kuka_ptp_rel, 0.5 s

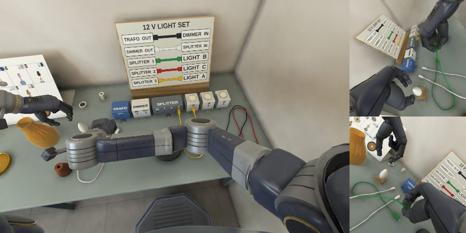R joints -29 53 -66 78 5 -96 80, 395 210 150, 10 1 -99, 99 12 10, 6, tips 16 35 124, 23 56 125, 6 57 125, -10 41 57, -22 41 52. L joints 72 60 -65 76 88 -87 -62, 480 373 176, -1 -1 -100, -52 85 -1, 28, tips 15 -25 124, 23 -68 126, 6 -68 125, -10 -40 66, -21 -39 60. Torso joints 620. Base. Camera 103 -7 688, 54 -8 -84, -14 -99 0

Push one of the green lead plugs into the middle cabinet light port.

R: PTP_REL {A1 6.80, A2 8.96, A3 2.58, A4 10.37, A5 5.31, A6 6.15, A7 -18.46}
R: GRIP(0.0)
R: SET_ring({ring_x -0.8, ring_y 1.6, ring_z -1.9})
L: PTP_REL {A1 2.53, A2 0.39, A3 1.02, A4 0.68, A5 -1.50, A6 1.49, A7 5.06}
L: GRIP(27.2)
